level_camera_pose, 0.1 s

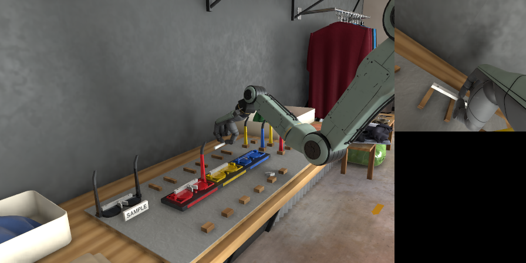R 99 384 1202, -6 100 6, -70 -9 71, 0, tips 22 43 128, 25 65 131, 8 54 76, -13 52 68. Base. Camera 436, -1 26 97, 100 5 0
R525596550494600506430491571000t500500500i500500500m500500500r500500500 B500500500

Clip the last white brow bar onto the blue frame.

R534596540493600506432491572000t501507497i501493496r500499501
